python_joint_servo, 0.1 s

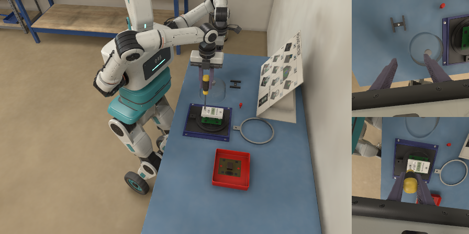R joints 146 2 -121 84 -30 79 126, 394 17 242, 0 0 -100, 92 39 0, 29. L joints 125 67 -96 126 -63 102 -96, 320 270 181, 0 0 -100, 38 -92 0, 73. Torso joints 321. Base. Camera 829 -788 1057, -40 53 -75, 82 56 -5
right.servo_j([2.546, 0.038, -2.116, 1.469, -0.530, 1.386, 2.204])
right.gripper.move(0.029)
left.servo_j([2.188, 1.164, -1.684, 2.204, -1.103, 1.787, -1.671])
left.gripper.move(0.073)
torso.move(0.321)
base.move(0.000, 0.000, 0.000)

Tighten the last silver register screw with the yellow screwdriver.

right.servo_j([2.465, 0.082, -2.006, 1.470, -0.642, 1.440, 1.804])
right.gripper.move(0.000)
left.servo_j([2.188, 1.164, -1.684, 2.205, -1.104, 1.787, -1.671])
